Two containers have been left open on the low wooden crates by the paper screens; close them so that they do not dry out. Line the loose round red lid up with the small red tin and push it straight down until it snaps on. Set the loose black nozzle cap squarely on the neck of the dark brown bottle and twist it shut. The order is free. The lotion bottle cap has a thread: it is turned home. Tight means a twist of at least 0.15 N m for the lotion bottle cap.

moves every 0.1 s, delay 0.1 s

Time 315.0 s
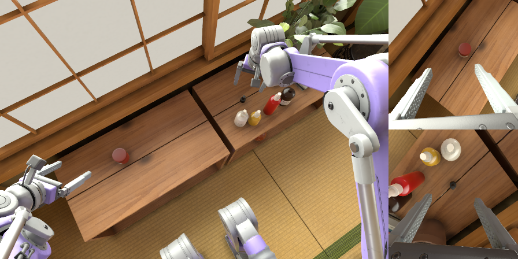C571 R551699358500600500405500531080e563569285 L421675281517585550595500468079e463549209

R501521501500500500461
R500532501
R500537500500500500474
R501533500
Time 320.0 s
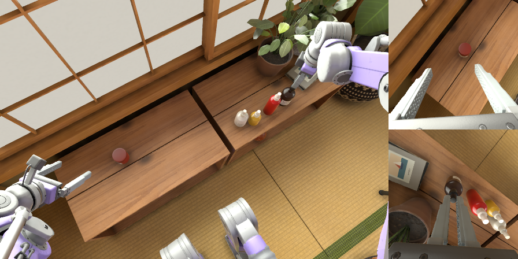C571 R591695358500600500453500412010e580566285 L421675281517585550595500468079e463549209

R500508500
hold
hold
R500500500
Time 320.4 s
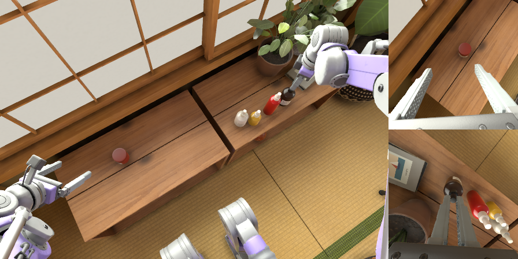C571 R591698358500600500453500412010e580568286 L421675281517585550595500468079e463549209

hold
R500500500500499500513
hold
hold
hold
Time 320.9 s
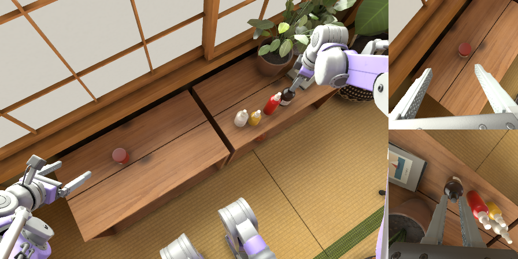C571 R591698358500600500454500411023e580568286 L421675281517585550595500468079e463549209

hold
R500504500
R500507500
R500508500
